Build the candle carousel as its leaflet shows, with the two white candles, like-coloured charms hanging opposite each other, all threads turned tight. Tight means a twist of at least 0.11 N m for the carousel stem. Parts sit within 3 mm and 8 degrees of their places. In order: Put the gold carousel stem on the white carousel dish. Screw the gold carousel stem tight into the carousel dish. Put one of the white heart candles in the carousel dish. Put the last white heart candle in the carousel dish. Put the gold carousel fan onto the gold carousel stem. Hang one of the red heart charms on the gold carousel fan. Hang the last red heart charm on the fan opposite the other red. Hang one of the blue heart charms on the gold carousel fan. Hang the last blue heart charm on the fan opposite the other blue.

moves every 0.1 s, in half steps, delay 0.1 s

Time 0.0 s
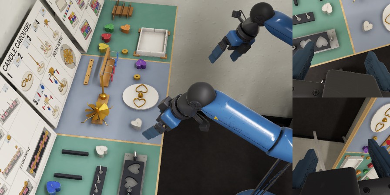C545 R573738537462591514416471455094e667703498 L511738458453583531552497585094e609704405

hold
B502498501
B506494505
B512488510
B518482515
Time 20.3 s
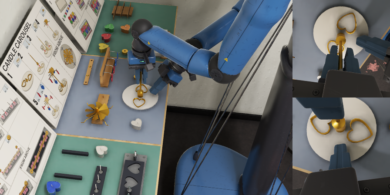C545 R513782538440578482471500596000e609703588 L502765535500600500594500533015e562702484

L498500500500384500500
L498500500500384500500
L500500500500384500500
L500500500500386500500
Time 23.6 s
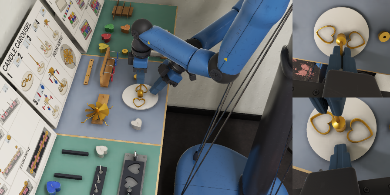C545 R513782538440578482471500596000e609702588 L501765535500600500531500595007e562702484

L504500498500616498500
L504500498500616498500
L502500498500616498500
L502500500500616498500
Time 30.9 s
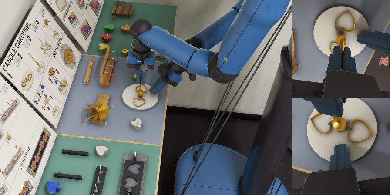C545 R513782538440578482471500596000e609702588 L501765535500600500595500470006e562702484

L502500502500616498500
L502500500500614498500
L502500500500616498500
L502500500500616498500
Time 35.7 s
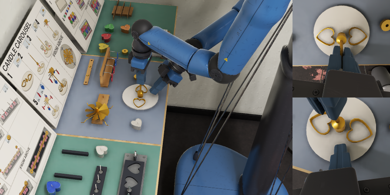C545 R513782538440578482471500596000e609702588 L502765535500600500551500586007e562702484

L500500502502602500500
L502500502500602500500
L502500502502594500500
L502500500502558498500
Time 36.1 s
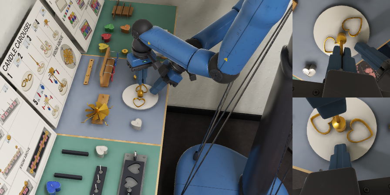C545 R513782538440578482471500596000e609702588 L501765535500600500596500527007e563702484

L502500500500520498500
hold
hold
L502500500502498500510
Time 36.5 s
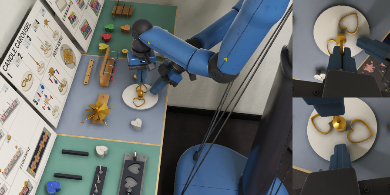C545 R513782538440578482471500596000e609702588 L501766535500600499598500518007e562702484

L502500500502498500509
hold
L502500500500500498500
hold
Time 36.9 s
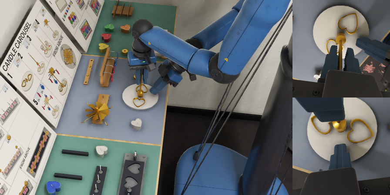C545 R513782538440578482471500596000e609703588 L502765535500600500598500518016e563702484

hold
L498500500500476500500
L500500500500434500500
L500500500500406500500
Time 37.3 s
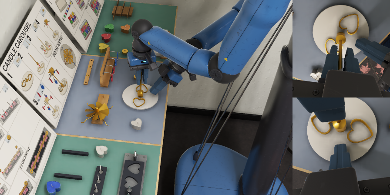C545 R513782538440578482471500596000e609702588 L502765535501600500591500541016e562702484

L500500500500400500500
L498500500500422500485
L498500500500464500500
hold
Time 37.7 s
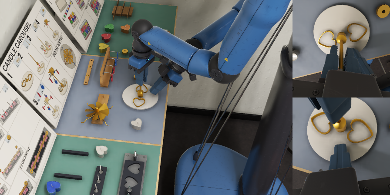C545 R513782538440578482471500596000e609702588 L502765535501600500556500583015e562702484

hold
hold
hold
L500500500500522500500
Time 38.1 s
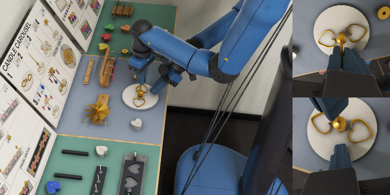C545 R513782538440578482471500596000e609703588 L502765535501600500557500582007e562702484

L500500500500564500500
L500500500502594500500
L500500500502602500500
L500500502500578500500
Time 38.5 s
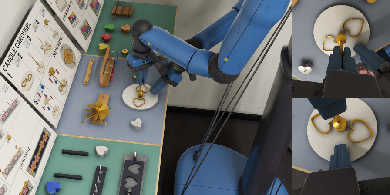C545 R513782538440578482471500596000e609702588 L502766535500600500594500534007e562702484

L502500502500536500500
hold
hold
L502500500502500498510
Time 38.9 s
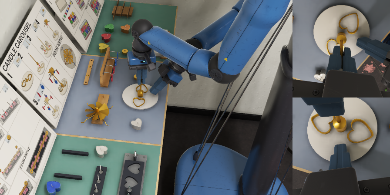C545 R513782538440578482471500596000e609702588 L501765535500600499598500519007e562702484

L502500500502500498509
hold
hold
hold
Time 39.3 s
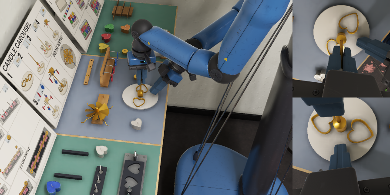C545 R513782538440578482471500596000e609702588 L502765535500600500598500518016e563702484

hold
L498500500500492500500
L498500500500456500500
L500500502500418500500
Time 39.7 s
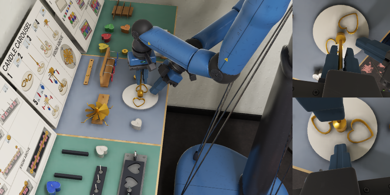C545 R513782538440578482471500596000e609702588 L502765535500600500595500533016e563702484

L500500500498402500500
L500500500498400498500
L498500500500398498500
L498500500500398500500
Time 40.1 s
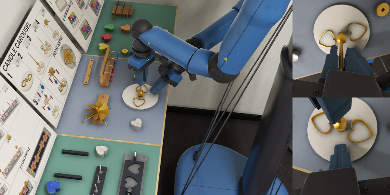C545 R513782538440578482471500596000e609702588 L502765535501600500545500589016e562702484

L498500500500398500500
L500500500500400500500
L500500500500400500500
L500500502500400500500
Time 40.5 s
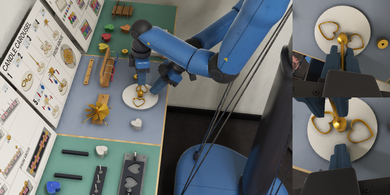C545 R513782538440578482471500596000e609702588 L502765535501600500469500595016e562702484

L498500502500398498500
L498500500500406498485
L498500498498442500500
L500500500
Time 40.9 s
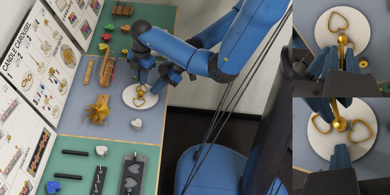C545 R513782538440578482471500596000e609702588 L502766535501600501418501558016e562702484

L500500502500498500500
hold
L502500500
L502500500500508498500
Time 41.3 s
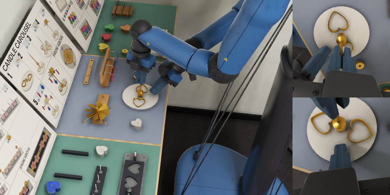C545 R513782538440578482471500596000e609702588 L501766535501600501418500557007e562702484

L502500500500544500500
L502500500500582500500
L502500500500600500500
L502500500500604500500
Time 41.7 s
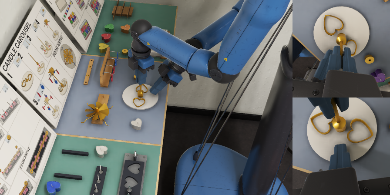C545 R513782538440578482471500596000e609702588 L501765535501600501456500590007e562702484

L502500500500604500500
L502500500500604500500
L502500500500604500500
L502500498500604500500
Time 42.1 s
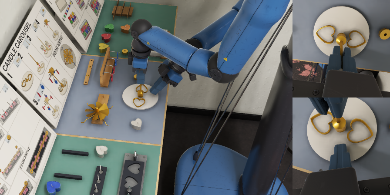C545 R513782538440578482471500596000e609702588 L501766535501600500533500594007e562702484

L500500498502602500500
L500500500502602500500
L500500500500602500500
L500500502502596500500
